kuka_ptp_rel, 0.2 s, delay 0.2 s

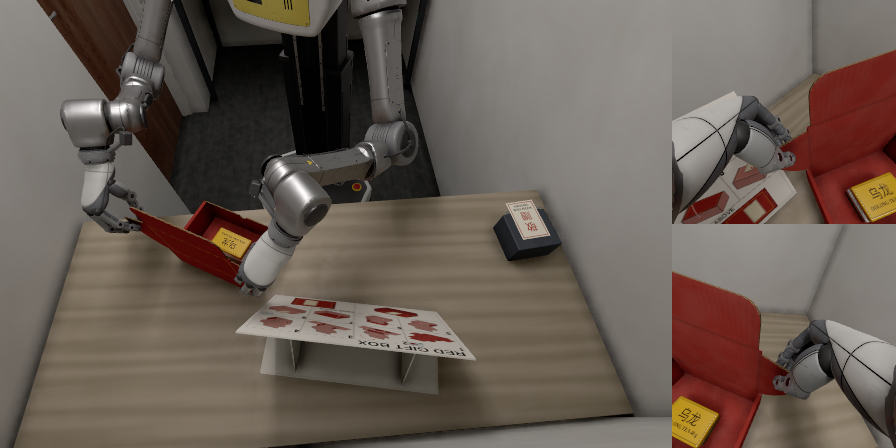R joints 33 19 -29 102 23 -78 52, 692 -82 206, 0 37 -93, 100 -1 -1, 8, tips 16 37 134, 25 61 135, 6 62 135, -11 61 131. L joints 28 27 -14 102 37 -77 36, 697 222 206, -2 -38 -93, -100 2 1, 9, tips 16 -36 135, 25 -61 136, 7 -61 135, -11 -62 131. Torso joints 833. Base. Camera 870 498 899, -44 -19 -88, -39 92 -1

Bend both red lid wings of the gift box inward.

R: PTP_REL {A1 -0.08, A2 -0.17, A3 -0.04, A4 0.10, A5 -0.51, A6 -0.23, A7 0.49}
R: GRIP(0.0)
R: SET_thumb({thumb_x 0.8, thumb_y 1.6, thumb_z 0.0})
R: SET_index({index_x 0.0, index_y -1.1, index_z 0.1})
R: SET_middle({middle_x 0.0, middle_y -1.1, middle_z 0.0})
L: PTP_REL {A1 -0.06, A2 -0.14, A3 -0.15, A4 0.20, A5 -0.71, A6 -0.22, A7 0.57}
L: GRIP(0.0)
L: SET_thumb({thumb_x 0.5, thumb_y -4.1, thumb_z -1.5})
L: SET_index({index_x -0.4, index_y 2.3, index_z -0.7})
L: SET_middle({middle_x 0.0, middle_y 1.0, middle_z 0.0})
L: SET_ring({ring_x 0.0, ring_y 2.1, ring_z 0.1})
